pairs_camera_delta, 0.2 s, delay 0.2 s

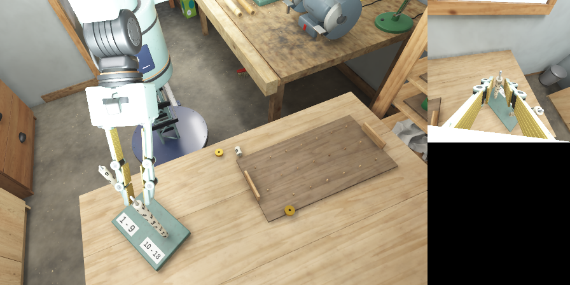R -171 114 602, 8 97 22, -99 6 10, 33. Camera 805, -12 -57 -81

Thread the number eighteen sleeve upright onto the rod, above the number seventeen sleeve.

position x=+29 y=-52 z=+55 rotation rx=+7.0 ry=-7.8 rz=-9.8
